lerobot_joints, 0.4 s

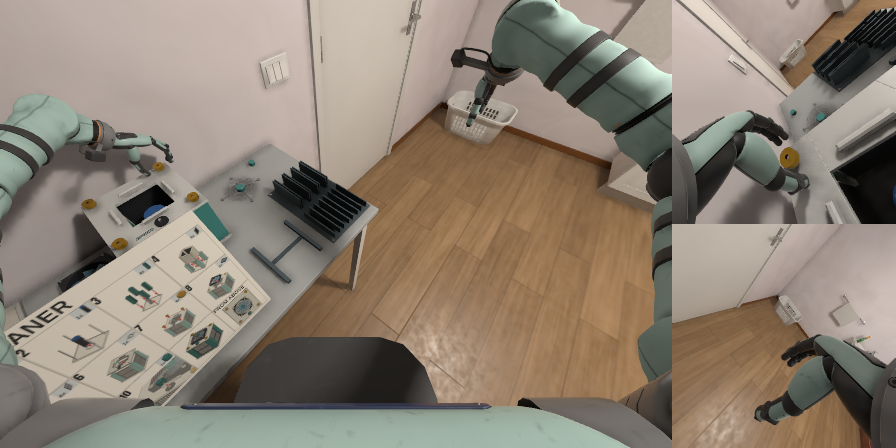R joints 79 59 -55 79 90 -108 99, 620 -321 325, -3 0 -100, 84 -54 -3, 69, tips 12 -2 104, 18 80 105, 3 80 105. L joints 60 66 -53 45 132 -70 -32, 594 486 192, 0 0 -100, -85 53 0, 53, tips 12 -6 104, 18 -71 105, 4 -72 105. Torso joints 308. Base. Head 0 52. Camera 102 1 622, 57 0 -82, 0 -100 0
{"right_j1.pos": 78.7, "right_j2.pos": 59.0, "right_j3.pos": -54.7, "right_j4.pos": 78.5, "right_j5.pos": 89.6, "right_j6.pos": -107.6, "right_j7.pos": 99.1, "right_grip.pos": 85, "right_thumb_x.pos": 12.1, "right_thumb_y.pos": -1.5, "right_thumb_z.pos": 104.0, "right_index_x.pos": 17.9, "right_index_y.pos": 79.7, "right_index_z.pos": 105.3, "right_middle_x.pos": 3.3, "right_middle_y.pos": 79.6, "right_middle_z.pos": 105.3, "left_j1.pos": 60.4, "left_j2.pos": 66.3, "left_j3.pos": -52.7, "left_j4.pos": 44.7, "left_j5.pos": 132.1, "left_j6.pos": -70.1, "left_j7.pos": -31.7, "left_grip.pos": 65, "left_thumb_x.pos": 12.3, "left_thumb_y.pos": -6.5, "left_thumb_z.pos": 104.2, "left_index_x.pos": 17.7, "left_index_y.pos": -71.3, "left_index_z.pos": 105.1, "left_middle_x.pos": 3.7, "left_middle_y.pos": -72.2, "left_middle_z.pos": 105.0, "t1.pos": 307.7, "forward.pos": 0.0, "left.pos": 0.0, "turn_left.pos": 0.0, "pan.pos": 0.0, "tilt.pos": 51.5}

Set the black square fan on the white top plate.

{"right_j1.pos": 78.9, "right_j2.pos": 59.1, "right_j3.pos": -54.7, "right_j4.pos": 78.6, "right_j5.pos": 89.8, "right_j6.pos": -107.9, "right_j7.pos": 99.2, "right_grip.pos": 85, "right_thumb_x.pos": 12.2, "right_thumb_y.pos": -2.0, "right_thumb_z.pos": 104.2, "right_index_x.pos": 18.0, "right_index_y.pos": 80.4, "right_index_z.pos": 105.3, "right_middle_x.pos": 3.3, "right_middle_y.pos": 80.2, "right_middle_z.pos": 105.3, "left_j1.pos": 64.2, "left_j2.pos": 72.6, "left_j3.pos": -59.0, "left_j4.pos": 53.9, "left_j5.pos": 129.8, "left_j6.pos": -65.2, "left_j7.pos": -19.5, "left_grip.pos": 65, "left_thumb_x.pos": 12.4, "left_thumb_y.pos": -6.1, "left_thumb_z.pos": 104.1, "left_index_x.pos": 17.7, "left_index_y.pos": -71.1, "left_index_z.pos": 105.1, "left_middle_x.pos": 3.7, "left_middle_y.pos": -72.3, "left_middle_z.pos": 105.2, "t1.pos": 306.1, "forward.pos": 0.0, "left.pos": 0.0, "turn_left.pos": 0.0, "pan.pos": -0.1, "tilt.pos": 51.4}
